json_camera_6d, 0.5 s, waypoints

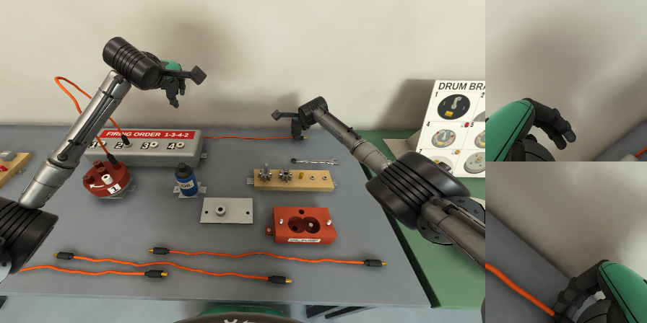R 213 -101 784, 11 65 75, 5 -75 65, 8, tips 14 33 124, 24 55 125, 6 58 125, -10 40 59, -21 40 54. L -180 -178 545, -10 39 91, -5 92 -40, 29, tips 15 -25 125, 24 -69 125, 6 -69 126, -10 -40 66, -22 -39 59. Base. Camera 532, 0 -68 -74
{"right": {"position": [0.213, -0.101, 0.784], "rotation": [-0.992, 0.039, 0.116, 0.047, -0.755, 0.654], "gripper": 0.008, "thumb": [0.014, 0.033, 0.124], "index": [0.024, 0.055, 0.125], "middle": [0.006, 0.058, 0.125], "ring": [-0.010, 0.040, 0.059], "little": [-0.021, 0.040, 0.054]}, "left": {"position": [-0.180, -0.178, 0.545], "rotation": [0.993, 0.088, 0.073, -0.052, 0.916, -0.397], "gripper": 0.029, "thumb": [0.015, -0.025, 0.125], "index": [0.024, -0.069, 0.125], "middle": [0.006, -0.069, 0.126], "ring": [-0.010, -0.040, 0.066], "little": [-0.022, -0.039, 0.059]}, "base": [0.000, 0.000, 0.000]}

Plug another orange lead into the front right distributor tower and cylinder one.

{"right": {"position": [0.292, -0.109, 0.746], "rotation": [-0.992, 0.034, 0.123, 0.055, -0.755, 0.653], "gripper": 0.000, "thumb": [0.017, 0.058, 0.114], "index": [0.021, 0.043, 0.120], "middle": [0.005, 0.045, 0.119], "ring": [-0.010, 0.042, 0.056], "little": [-0.022, 0.042, 0.051]}, "left": {"position": [-0.114, -0.168, 0.635], "rotation": [0.990, 0.132, 0.049, -0.075, 0.788, -0.611], "gripper": 0.029, "thumb": [0.015, -0.024, 0.125], "index": [0.024, -0.068, 0.125], "middle": [0.006, -0.069, 0.126], "ring": [-0.010, -0.040, 0.066], "little": [-0.021, -0.039, 0.058]}, "base": [0.000, 0.000, 0.000]}
